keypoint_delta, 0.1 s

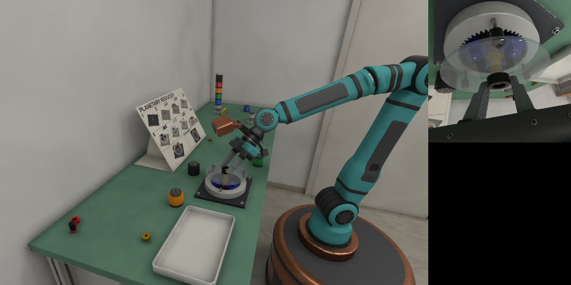R 62 445 732, -60 75 -28, 42 0 -91, 35. Camera 537, 1 42 91, 100 -4 0

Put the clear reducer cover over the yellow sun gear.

R500506501504500491496500509
